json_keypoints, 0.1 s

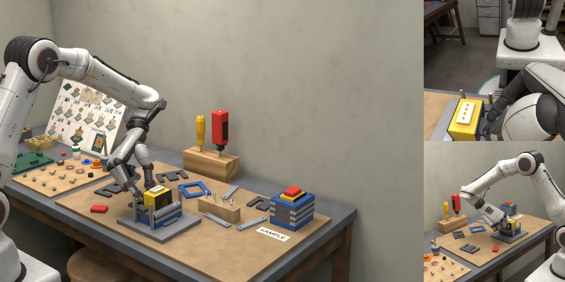R 490 -82 885, -3 -56 -83, -98 17 -8, 0, tips 19 53 177, 24 80 178, 9 65 89, -14 61 80, -31 60 72. Base. Camera -415 -1049 1496, 73 59 -33, 62 -78 -2
{"arm": {"points": [493.0, -14.2, 984.5, 499.4, -83.6, 886.3, 479.7, -80.1, 884.6], "thumb": [18.9, 52.6, 176.6], "index": [23.7, 80.0, 178.5], "middle": [9.1, 64.7, 88.6], "ring": [-14.0, 60.8, 79.6], "little": [-31.1, 59.6, 71.9]}, "base": [0.0, 0.0, 0.000]}

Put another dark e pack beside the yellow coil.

{"arm": {"points": [492.7, -17.4, 984.7, 499.0, -87.0, 886.6, 479.4, -83.6, 884.9], "thumb": [23.1, 69.5, 170.8], "index": [25.9, 63.6, 172.5], "middle": [9.0, 64.7, 88.5], "ring": [-14.2, 60.4, 79.5], "little": [-30.2, 58.9, 72.7]}, "base": [0.1, 0.0, 0.000]}
